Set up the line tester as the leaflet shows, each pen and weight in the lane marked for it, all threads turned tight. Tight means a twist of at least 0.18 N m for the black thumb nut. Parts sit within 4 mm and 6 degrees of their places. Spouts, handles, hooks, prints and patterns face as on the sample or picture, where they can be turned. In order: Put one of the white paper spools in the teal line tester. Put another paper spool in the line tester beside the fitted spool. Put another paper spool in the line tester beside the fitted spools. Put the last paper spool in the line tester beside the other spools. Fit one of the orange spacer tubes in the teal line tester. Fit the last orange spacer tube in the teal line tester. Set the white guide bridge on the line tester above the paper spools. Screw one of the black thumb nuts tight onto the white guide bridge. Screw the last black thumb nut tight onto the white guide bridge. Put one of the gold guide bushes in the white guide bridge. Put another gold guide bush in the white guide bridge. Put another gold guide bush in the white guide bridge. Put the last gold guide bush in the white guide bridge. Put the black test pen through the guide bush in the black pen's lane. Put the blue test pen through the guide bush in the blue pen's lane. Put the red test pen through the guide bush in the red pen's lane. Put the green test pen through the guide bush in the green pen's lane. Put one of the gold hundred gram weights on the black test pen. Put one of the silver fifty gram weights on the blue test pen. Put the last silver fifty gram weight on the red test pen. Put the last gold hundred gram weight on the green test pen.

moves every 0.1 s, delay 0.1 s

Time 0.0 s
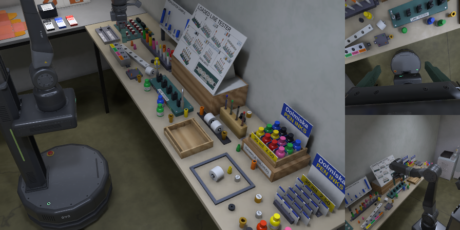C540 R437690620500600500525500403110e349617595

hold
B502498501
B506492503
R500500499 B512483507
B518474510
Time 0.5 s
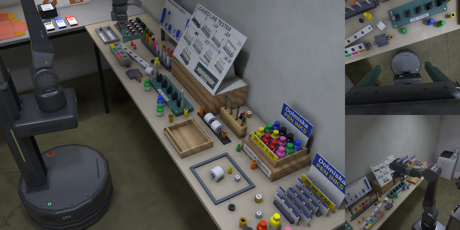C540 R439690619500600500525500403110e351617594

B524467513
B529461516
B533456518
B537451520
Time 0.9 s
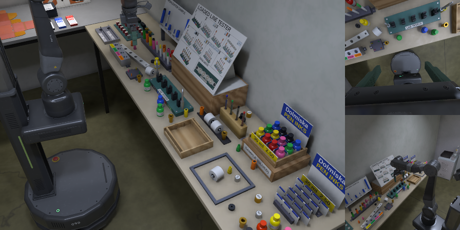C540 R449690613500600500529500404110e363617585

B539448521
B541446522
B541445523
B541446523
